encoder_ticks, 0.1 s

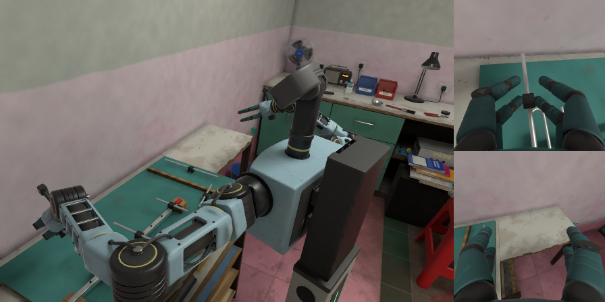R joints -24 69 46 130 62 -63 117, 502 -402 291, 87 0 -49, 0 -100 0, 112, tips 19 -66 131, 19 66 131, -19 66 131, -19 -66 131. L joints 69 101 -74 109 -93 43 -69, 500 483 163, 67 -4 -75, 11 -98 15, 27, tips 19 22 131, 19 -21 131, -19 -17 131, -19 15 130. Torso joints 611. Base. Camera -279 718 804, 55 -69 -47, -75 -66 9
1771,2836,2576,3524,2749,1336,3376,112,19,-66,131,19,66,131,-19,66,131,-19,-66,131,2837,3198,1204,3294,987,2536,1263,27,19,22,131,19,-21,131,-19,-17,131,-19,15,130,611,0,0,2048

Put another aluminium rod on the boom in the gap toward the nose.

1772,2837,2576,3524,2749,1336,3377,112,19,-66,131,19,66,131,-19,66,131,-19,-66,131,2851,3213,1195,3277,1093,2539,1123,27,19,22,131,19,-22,131,-19,0,124,-19,0,124,611,0,0,2048
